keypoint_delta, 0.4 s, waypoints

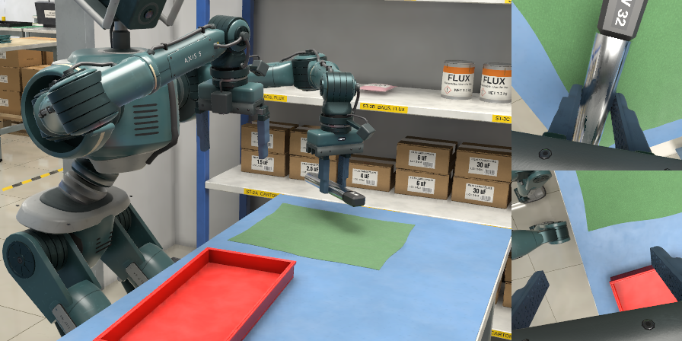R -35 299 1275, 6 99 10, 90 0 -44, 110. L 170 416 1435, 0 100 0, -90 0 -43, 32. Base. Camera 490, 1 26 97, 100 -2 0

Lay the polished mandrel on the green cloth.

R500500500 L472498465526499524473499479 B500500500
